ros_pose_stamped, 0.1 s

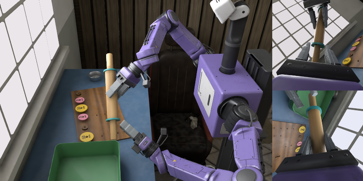R 550 91 1092, 69 26 -68, 46 57 68, 44. L 510 189 1012, 71 -54 45, -1 -64 -77, 50. Base. Camera 525 987 1734, -6 -82 -57, -100 7 0
right_pose: {position: {x: 0.5498, y: 0.0905, z: 1.0916}, orientation: {x: 0.368, y: 0.840, z: 0.278, w: 0.287}}
right_gripper: {position: 0.0444}
left_pose: {position: {x: 0.5104, y: 0.1888, z: 1.0118}, orientation: {x: -0.349, y: 0.393, z: -0.835, w: 0.161}}
left_gripper: {position: 0.0500}
base: {forward: 0.0000, left: 0.0000, turn_left: 0.000}

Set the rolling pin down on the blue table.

right_pose: {position: {x: 0.5448, y: 0.0808, z: 1.0850}, orientation: {x: 0.387, y: 0.837, z: 0.280, w: 0.269}}
right_gripper: {position: 0.0344}
left_pose: {position: {x: 0.4861, y: 0.1874, z: 1.0117}, orientation: {x: -0.347, y: 0.393, z: -0.836, w: 0.160}}
